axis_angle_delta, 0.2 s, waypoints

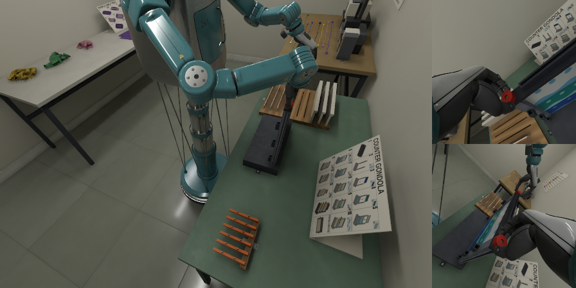R 479 -115 1145, 0 -1 -100, 7 100 -1, 24, tips 14 26 124, 24 65 125, 7 66 126. L 480 215 1144, -1 1 -100, -100 -6 0, 24, tips 15 -26 124, 24 -66 125, 6 -65 125. Base. Camera 502 -772 1600, -31 60 -74, 91 41 -5

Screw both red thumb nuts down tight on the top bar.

right position: 0.2 0.1 0.2; rotation: 0.01 0.00 -1.00 27.5; gripper: 0.9; thumb: 0.3 1.8 -0.5; index: -0.1 -0.8 -0.3; middle: -0.1 -0.9 -0.4
left position: 0.3 0.0 0.4; rotation: -0.02 0.01 -1.00 27.0; gripper: 0.9; thumb: 0.1 -1.9 -0.5; index: -0.1 1.0 -0.3; middle: 0.0 0.7 -0.3
base: 0.0 0.0 0.0
